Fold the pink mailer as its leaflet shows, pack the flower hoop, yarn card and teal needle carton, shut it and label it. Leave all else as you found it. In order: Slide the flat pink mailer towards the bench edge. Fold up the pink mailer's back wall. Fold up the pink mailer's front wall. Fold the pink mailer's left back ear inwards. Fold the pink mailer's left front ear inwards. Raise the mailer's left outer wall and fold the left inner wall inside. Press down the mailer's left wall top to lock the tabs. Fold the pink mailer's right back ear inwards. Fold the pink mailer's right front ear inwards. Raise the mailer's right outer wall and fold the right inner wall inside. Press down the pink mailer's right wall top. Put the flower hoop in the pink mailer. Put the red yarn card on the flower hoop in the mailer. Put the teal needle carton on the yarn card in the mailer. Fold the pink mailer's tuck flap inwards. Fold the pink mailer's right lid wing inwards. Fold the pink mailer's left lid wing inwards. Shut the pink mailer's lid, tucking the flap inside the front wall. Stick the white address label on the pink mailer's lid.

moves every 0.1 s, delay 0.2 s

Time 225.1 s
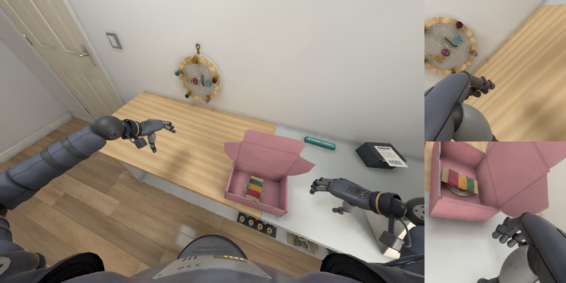C550 R600631295503600507446495584065t515507624i521587625m504587625r488588622l472590609e588620210 L443616353510598514444517419096t515512623i521394624m504393625r487393621l472396602e369581270 E500550

R527504536500517501500e510506532
R526504544500517502500e510505538
R526504546500518502500e510503538
R526504545501518501500e509501537
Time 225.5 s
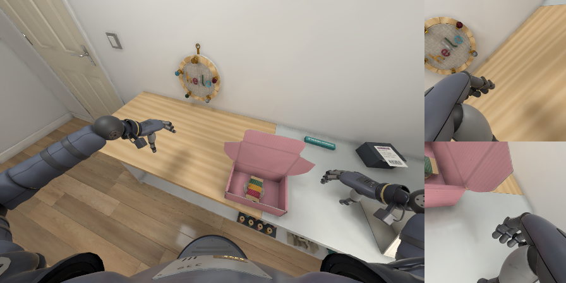C550 R613632308501600507471494595065t515507624i521587625m504587625r488588622l472590609e592622223 L443616353510598514444517419096t515512623i521394624m504393625r487393621l472396602e369581270 E500550

R526504544501517501500e507500538
R524505545501516501500
R522507547500514500500
R520508548500512499500
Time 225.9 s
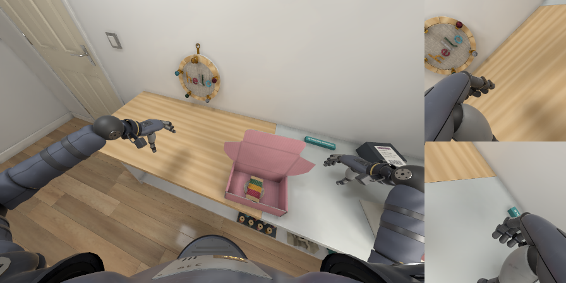C550 R626634331499600507500493600065t515507624i521587625m504587625r488588622l472590609e596622240 L443616353510598514444517419096t515512623i521394624m504393625r487393621l472396602e369581270 E500550

R519508548501511499500
R519507548501511499500
R520507548501511499500
R520508548501511499500
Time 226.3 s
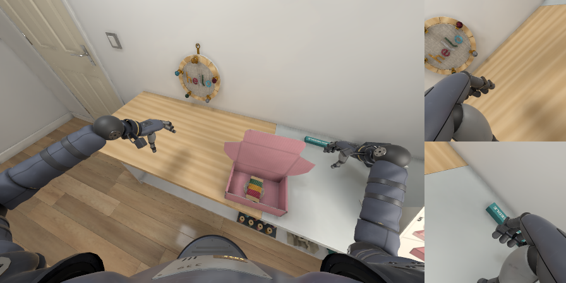C550 R635638351501600507518493598065t515507624i521587625m504587625r488588622l472590609e598617258 L443616353510598514444517419096t515512623i521394624m504393625r487393621l472396602e369581270 E500550

R519508548500511499500
R519508548500511499500
R519508548501511499500
R514506537501509499500
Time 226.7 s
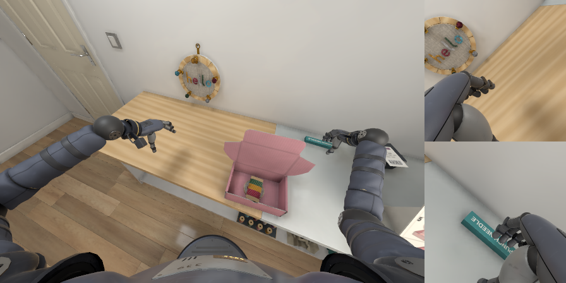C550 R643641370502600506533494594065t515507624i521587625m504587625r488588622l472590609e598608278 L443616353510598514444517419096t515512623i521394624m504393625r487393621l472396602e369581270 E500550

R506502518
hold
hold
hold
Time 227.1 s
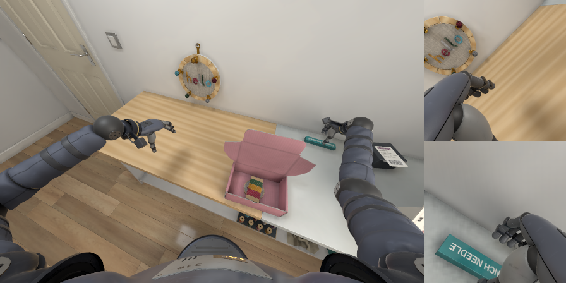C550 R648643382503600506542493590065t515507624i521587625m504587625r488588622l472590609e597600288 L443616353510599514444517419096t515512623i521394624m504393625r487393621l472396602e369581270 E500550

hold
hold
R499500500
R499500500
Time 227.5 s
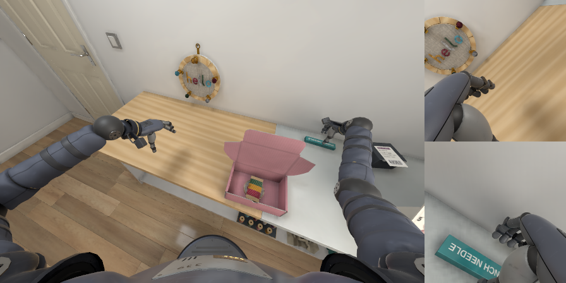C550 R648643382503600506542493591065t515507624i521587625m504587625r488588622l472590609e597600288 L443616353510599514444517419096t515512623i521394624m504393625r487393621l472396602e369581270 E500550

hold
hold
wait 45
R498511498t500501500i500499500r500497500l500497500
R497520497t500506500i500496500m500498500
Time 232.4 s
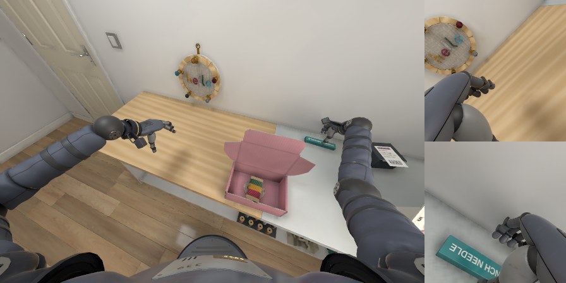C550 R648643382503600507542493591065t515507624i521587625m504587625r488588622l472590609e597600288 L443616353510599514444517419096t515512623i521394624m504393625r487393621l472396602e369581270 E500550

R498519498t500503500i500497500m500497500
R500513499t500505500i500497500m500498500
R500510500t500499500i500499500m500498500
R499509500
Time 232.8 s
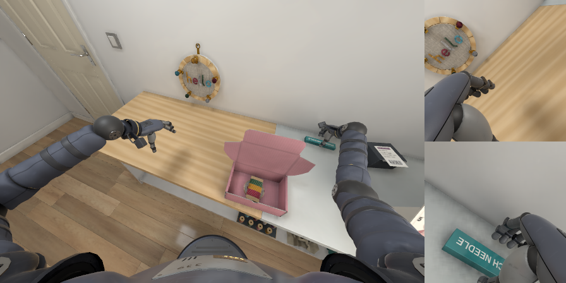C550 R647650381503600506542493591059t515510624i521584625m504585625r488585622l472587609e596602288 L443616353510599514444517419096t515512623i521394624m504393625r487393621l472396602e369581270 E500550

R499505500
hold
hold
R500500500
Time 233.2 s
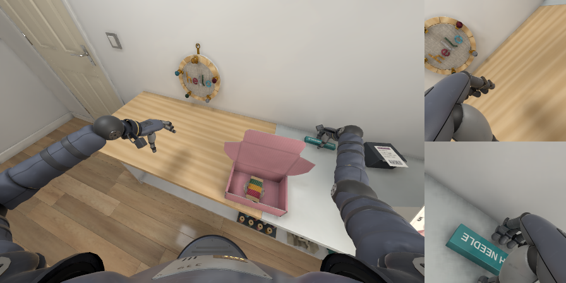C550 R647653381503600506542493591059t515510624i521584625m504584625r488585622l472587609e596602288 L443616353510599514444517419096t515512623i521394624m504393625r487393621l472396602e369581270 E500550

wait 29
Rt500506500i500494500m500494500r500494500l500493500
Rt500512500i500488500m500488500r500488500l500487500
Ri500488500m500488500r500488500l500488500
Rt500511500i500488500m500488500r500488500l500488500
Rt500510500i500488500m500488500r500488500l500488500
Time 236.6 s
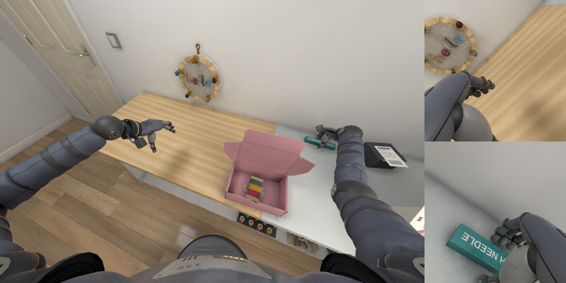C550 R647653381503600507542493591043t515517625i521575625m504576625r488577622l472577609e596602288 L443616353510599514444517419096t515512623i521394624m504393625r487393621l472396602e369581270 E500550

Rt500510500i500488500m500488500r500488500l500489500
Rt500502499i500500499m500502499r500499500l500498500
Rt501508498i499500499m500503499r500499499
Rt501514496i499498498m500503498r500501499
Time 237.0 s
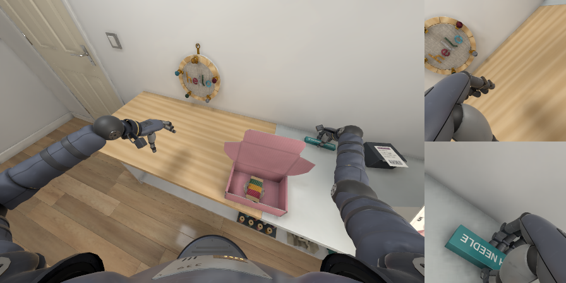C550 R647653381503600507542493591030t515521626i521565626m504565626r488565623l472563609e596602288 L443616353510598514444517419096t515512623i521394624m504393625r487393621l472396602e369581270 E500550

Rt500512497m500499499r500498499
Rt500512497i500492498m500496499r500498499l501498500
Rt499511498i500491498m500495500
hold
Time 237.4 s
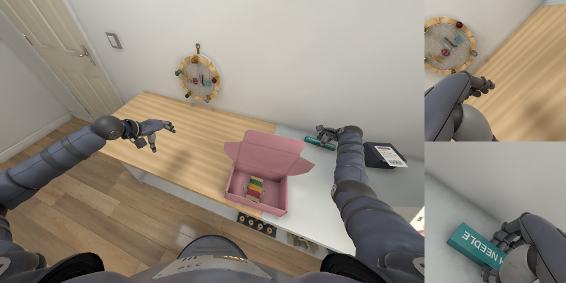C550 R647653381503600506542493591030t516524624i521569625m504569625r487567622l472566609e596602288 L443616353510599514444517419096t515512623i521394624m504393625r487393621l472396602e369581270 E500550

Rr500499500l500499500
hold
hold
hold
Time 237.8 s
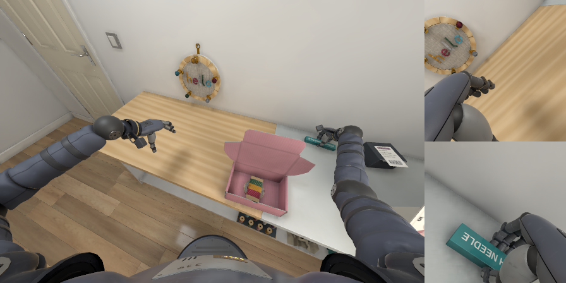C550 R647653381503600506542493591029t515523624i521567625m504567625r487567622l473564609e596602288 L443616353510598514444517419096t515512623i521394624m504393625r487393621l472396602e369581270 E500550

R501499499
hold
hold
hold
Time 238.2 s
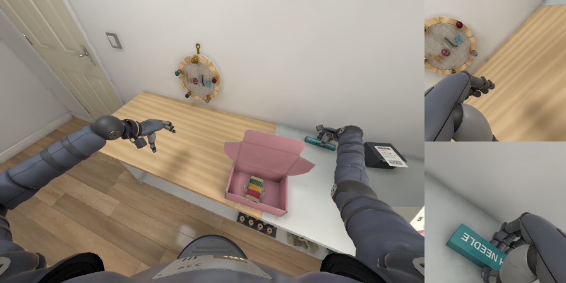C550 R647653381503600507542493591029t515523624i521567625m504567625r487567622l473564609e596602288 L443616353510599514444517419096t515512623i521394624m504393625r487393621l472396602e369581270 E500550

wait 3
R500495500
R500490500
R500484500
R500479500t499513497i500494499m500497499r501498499
R500474499
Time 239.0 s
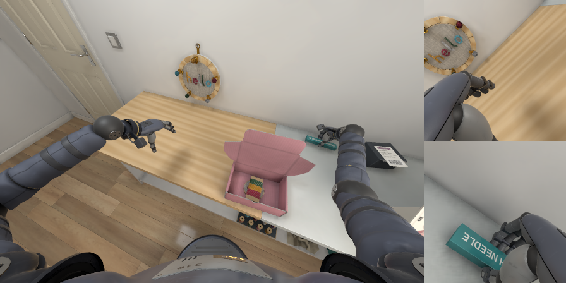C550 R647650381503600507542493591029t515523624i521567625m504567625r487567622l473564609e596602287 L443616353510599514444517419096t515512623i521394624m504393625r487393621l472396602e369581270 E500550

R500473499
R500483500
hold
hold
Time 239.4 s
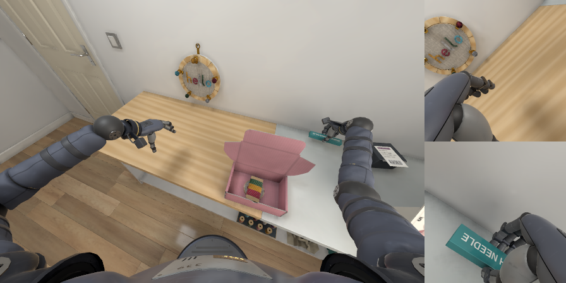C550 R647639381503600507542493590029t515523624i521568626m504568625r488568622l473564609e597601287 L443616353510598514444517419096t515512623i521394624m504393625r487393621l472396602e369581270 E500550

R500500500
hold
Rr500499500
hold
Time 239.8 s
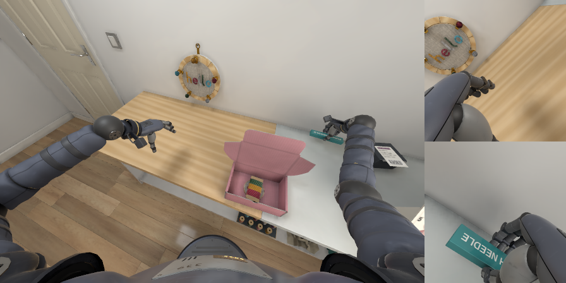C550 R647639381503600507542493591029t515523624i521568626m504568625r488568622l473564609e597601287 L443616353510599514444517419096t515512623i521394624m504393625r487393621l472396602e369581270 E500550

hold
hold
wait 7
B499500500
B490500500
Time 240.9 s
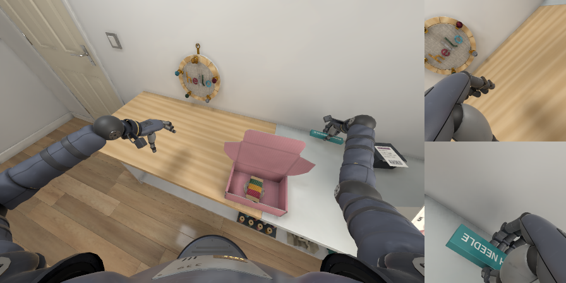C550 R647639381503600507542493591029t514523624i521568626m504568625r488568622l473564609e597601287 L443616353510599514444517419096t515512623i521394624m504393625r487393621l472396602e369581270 E500550

B474500500
B460500506
Rt501512497i500493498 B452499511
B450498511
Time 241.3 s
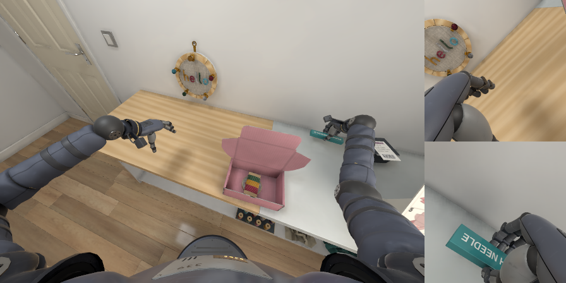C550 R647640380503600506542494591029t514523624i521568626m504568625r488568622l473564609e597601285 L443617352510599513444516419096t515512623i521394624m504393625r487393621l472396602e369581267 E500550

B456498509
B469498506
B486498504
hold
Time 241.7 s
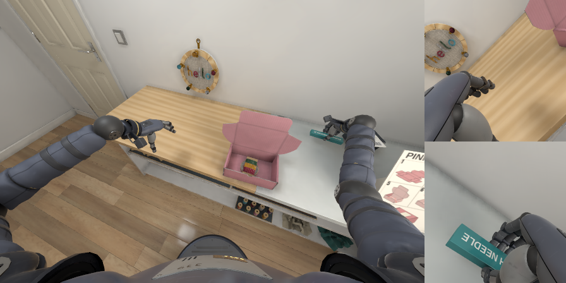C550 R647639382503600507542492590029t515523624i521567625m504568625r488568622l473564609e598601289 L443615353510598515444518419096t515512623i521394624m504393625r487393621l472396602e369581272 E500550

hold
hold
hold
hold
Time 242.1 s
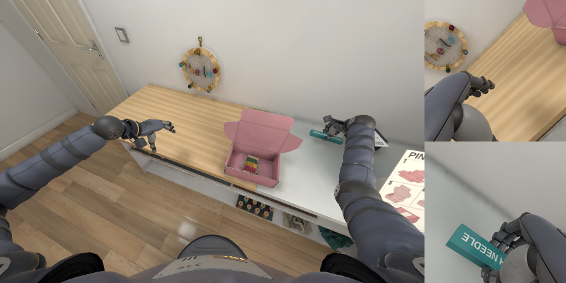C550 R647639381503600506542493591029t515523624i521567625m504568625r488568622l473564609e597601287 L443616353510599514444517419096t515512623i521394624m504393625r487393621l472396602e369581269 E500550

hold
hold
hold
hold
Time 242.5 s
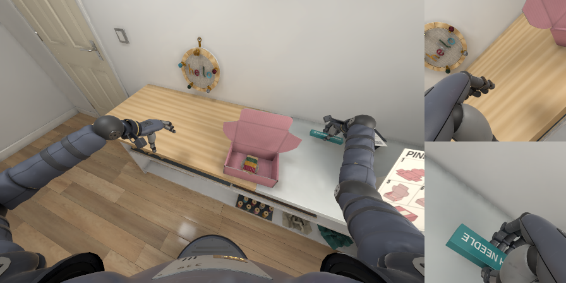C550 R647639381503600507542493591029t515523624i521567625m504568625r488568622l473564609e597601287 L443616353510599514444517419096t515512623i521394624m504393625r487393621l472396602e369581270 E500550

B500500500
hold
hold
hold
hold
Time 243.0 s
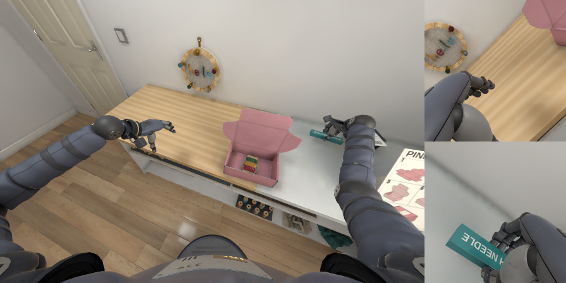C550 R647639381503600507542493591029t515523624i521567625m504568625r488568622l473564609e597601287 L443616353510599514444517419096t515512623i521394624m504393625r487393621l472396602e369581270 E500550

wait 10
Rt501512498m500496498
hold
hold
hold
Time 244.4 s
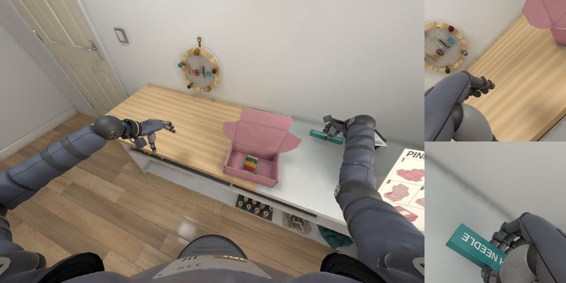C550 R647639381503600507542493591029t515523624i521567625m504567625r488568622l473564609e597601287 L443616353510599514444517419096t515512623i521394624m504393625r487393621l472396602e369581270 E500550

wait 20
Rt499512498
hold
hold
hold
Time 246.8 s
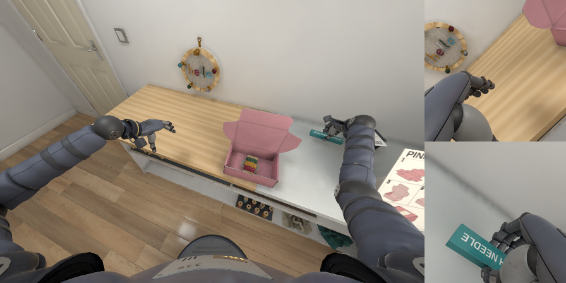C550 R647639381503600507542493591029t515523625i521567625m504567625r488568622l473564609e597601287 L443616353510599514444517419096t515512623i521394624m504393625r487393621l472396602e369581270 E500550

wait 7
Rt501513497i500494499m500497499
hold
hold
hold
hold
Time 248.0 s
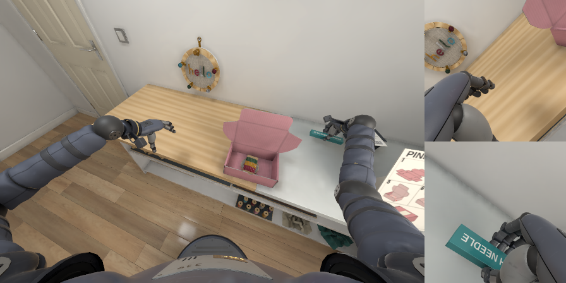C550 R647639381503600507542493591029t515523625i521568626m504568625r488568622l473564609e597601287 L443616353510599514444517419096t515512623i521394624m504393625r487393621l472396602e369581270 E500550

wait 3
R485496485
R470493469500499500500
R465492462
R465491462500499500500
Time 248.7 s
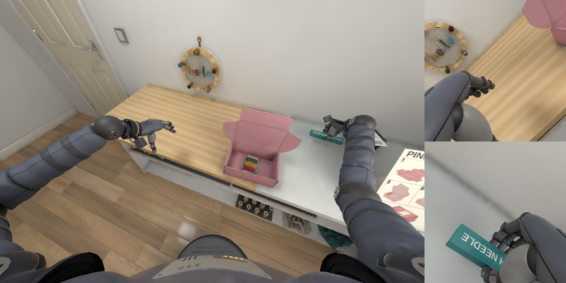C550 R642638376503600506542493591029t515523625i521568626m504568625r488568622l473564609e595609279 L443616353510599514444517419096t515512623i521394624m504393625r487393621l472396602e369581269 E500550

R465493463500498501500
R466493464499498501500
R466492464
R465492463500499500500
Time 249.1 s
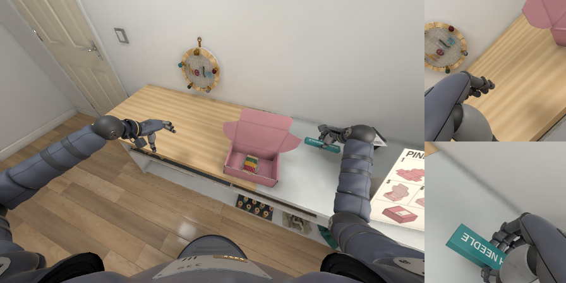C550 R627635360503600507540492591029t515523625i521568626m504568625r488568622l473564609e591620264 L443616353510599514444517419096t515512623i521394624m504393625r487393621l472396602e369581270 E500550

R465492463500498500500
R465492463
R465492464499499501500
R465493464499499501500
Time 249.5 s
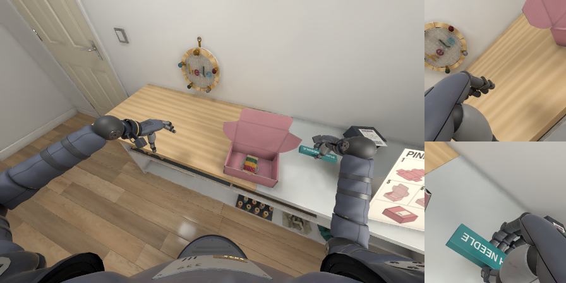C550 R612631344504600508538492592029t515523625i521568626m504568625r488568622l473564609e586626250 L443616353510599514444517419096t515512623i521394624m504393625r487393621l472396602e369581270 E500550

R465492463499498501500
R465492466e482507477
R461495484
R456499503499499500500
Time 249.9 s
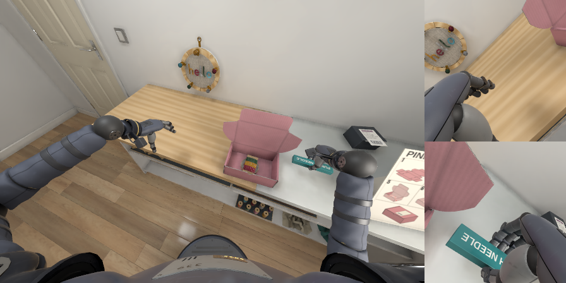C550 R597628328503600507536492593029t515523625i521568626m504568625r488568622l473564609e578630238 L443616353510599514444517419096t515512623i521394624m504393625r487393621l472396602e369581270 E500550

R453501514499498500500
R453501518e489502518
R453500518500498501500e495500520
R453500518e499499522
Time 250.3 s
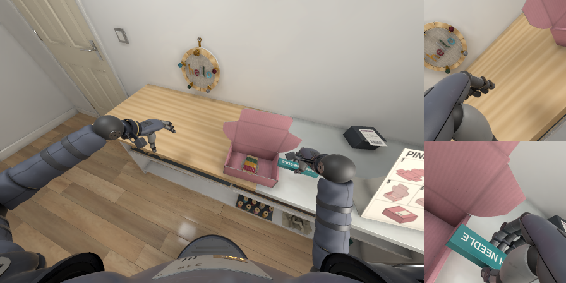C550 R577628329503600506535493594029t515523625i521568626m504568625r488568622l473564609e571632243 L443616353510599514444517419096t515512623i521394624m504393625r487393621l472396602e369581270 E500550

R453501518e497498525
R453501518500499500500e495497527
R453501518500498500500e495496529
R457503517e492496526
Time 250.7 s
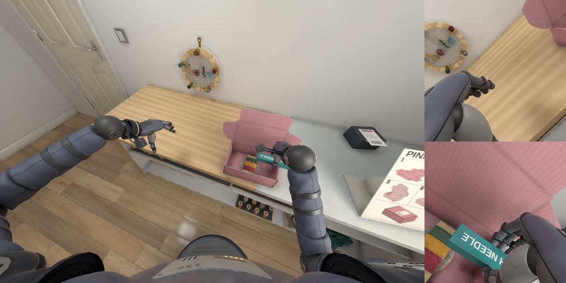C550 R554628339503600506533493594029t515523625i521568626m504568625r488568622l473564609e570631254 L443616353510599514444517419096t515512623i521394624m504393625r487393621l472396602e369581270 E500550

R474514510e494499507
R491526503e500503488
R500529499
R502526499
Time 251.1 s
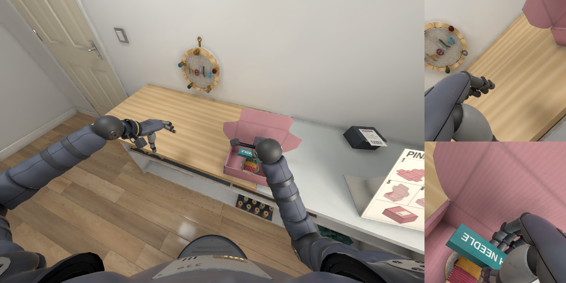C550 R542632343503600506532493595029t515523625i521568626m504568625r488568622l473564609e568630258 L443616353510598514444517419096t515512623i521394624m504393625r487393621l472396602e369581269 E500550

R501519499
R500513500
R500510500
R500509500
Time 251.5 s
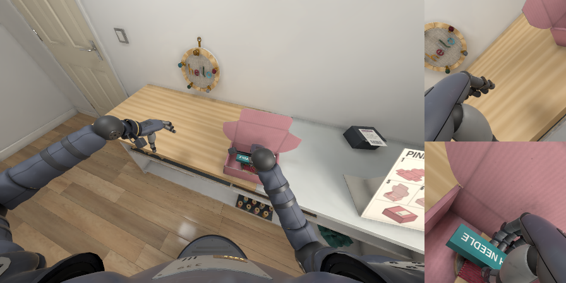C550 R542643343502600506532493595029t515523625i521568626m504568625r488568622l473564609e569631253 L443616353510599514444517419096t515512623i521394624m504393625r487393621l472396602e369581270 E500550

R500505499
hold
R500500500
hold
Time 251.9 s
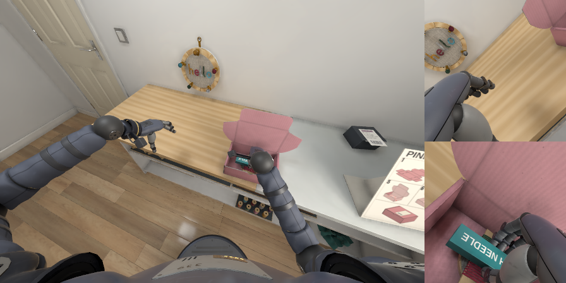C550 R542646343502600507532493595029t515523625i521568626m504568625r488568622l473564609e569631252 L443616353510598514444517419096t515512623i521394624m504393625r487393621l472396602e369581270 E500550

hold
Rt500511497i500493498
hold
hold
hold
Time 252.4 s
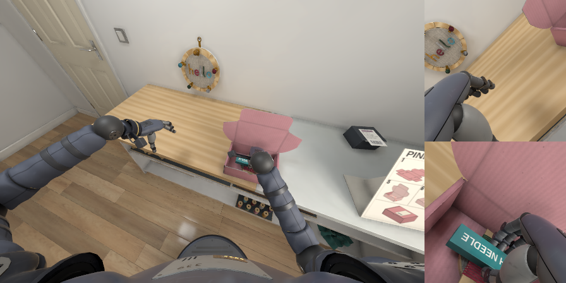C550 R542646343502600507532493595029t515523624i522567625m504568625r488568622l473564609e569631252 L443616353510598514444517419096t515512623i521394624m504393625r487393621l472396602e369581270 E500550

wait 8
Rt500510499i499495499m500498500
Rt500504500i500498500m500499500r500499500
Rt500499500i500501500m500501500r500501500l500501500
Rt500498500i500502500m500502500r500502500l500502500
Rt500497500i500503500m500503500r500504500l500504500
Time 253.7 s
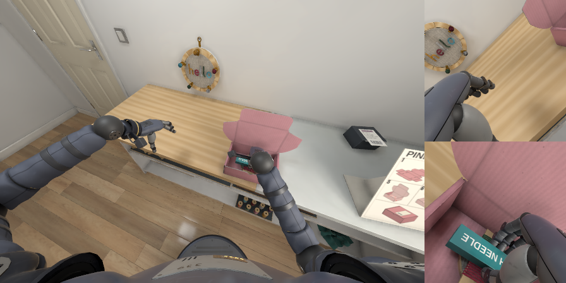C550 R542646343502600507532493595032t515521625i521568626m504569625r488568622l473564609e569631252 L443616353510598514444517419096t515512623i521394624m504393625r487393621l472396602e369581270 E500550

Rt500496500i500504500m500504500r500505500l500505500
Rt500494500i500507500m500507500r500508500l500513500
Rt500497500i500506500l500512500
Rm500504500
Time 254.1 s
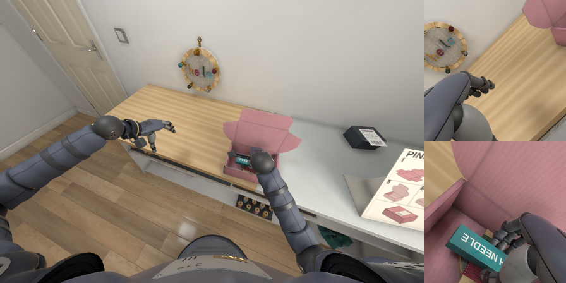C550 R542646343502600507532493595040t515518625i521573626m504573625r488574622l472571609e569631252 L443616353510598514444517419096t515512623i521394624m504393625r487393621l472396602e369581270 E500550

hold
R500499500
R500494500
R500487500
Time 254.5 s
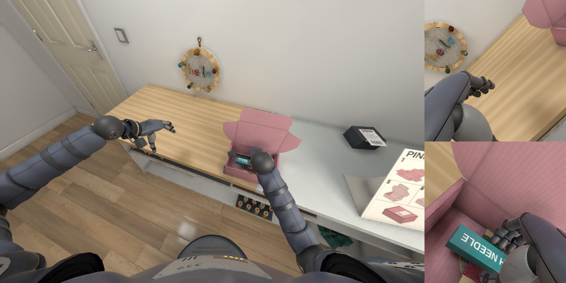C550 R542645343502600506532493595045t515516625i521577626m504577625r488578622l472579609e569631252 L443616353510598514444517419096t515512623i521394624m504393625r487393621l472396602e369581270 E500550

R499475498500499500500
R499466497500498500500
R499474497500493500500
R499488498500486500500
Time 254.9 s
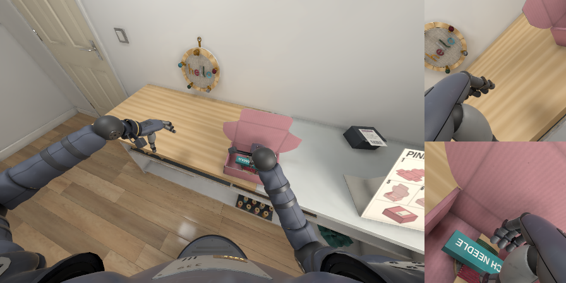C550 R541634342502600507529493595045t515516625i521577626m504577625r488578622l472579609e568631256 L443616353510598514444517419096t515512623i521394624m504393625r487393621l472396602e369581270 E500550

R500496499500482500500
R500497500500482500500
R500497500500482500500
R499497499500482500500
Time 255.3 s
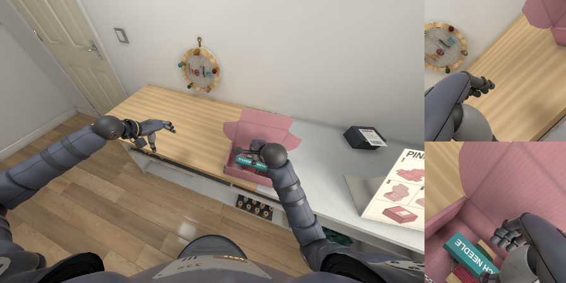C550 R541632342501600507503493600045t515516625i521577626m504577625r488578622l472579609e574629257 L443616353510598514444517419096t515512623i521394624m504393625r487393621l472396602e369581270 E500550

R499497499500482501500
R500497499500482501500
R500497500500482500500
R500497500500482500500
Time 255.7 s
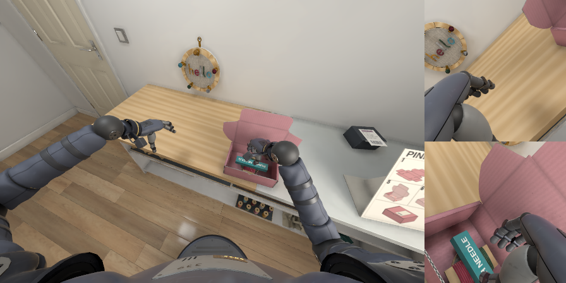C550 R540631342498600507475493597045t515516625i521577626m504577625r488578622l472579609e583626257 L443616353510598514444517419096t515512623i521394624m504393625r487393621l472396602e369581270 E500550

R499497499500482500500
R499497499500482500500
R500497500500482501500
R500497500500483501500
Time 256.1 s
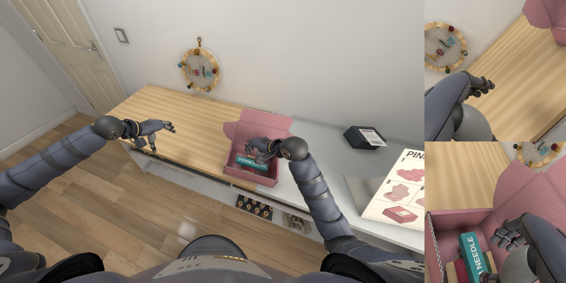C550 R540629341497600506449493586045t515516625i521577626m504577625r488578622l472579609e590622259 L443616353510598514444517419096t515512623i521394624m504393625r487393621l472396602e369581270 E500550

R499497499500483500500
R499497499500482500500
R499497500500482500500
R499497500500482500500
